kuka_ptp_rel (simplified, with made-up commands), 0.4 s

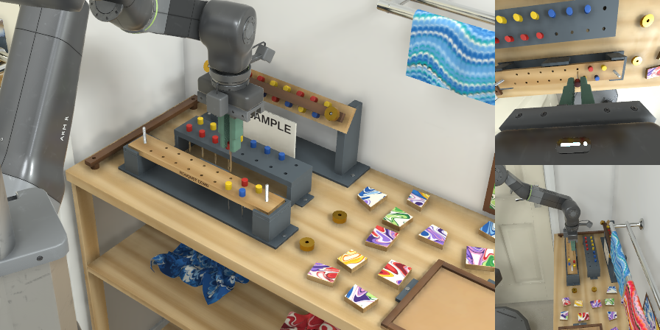R joints 52 44 73 0 63 13, 359 -481 144, 0 0 -100, -91 -42 0, 11. Torso joints 394. Camera -747 37 944, 73 -37 -57, -44 -90 1

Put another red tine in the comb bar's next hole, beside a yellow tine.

PTP_REL {A1 0.08, A2 2.97, A3 1.70, A4 0.01, A5 -4.68, A6 -0.09}
GRIP(0.0)
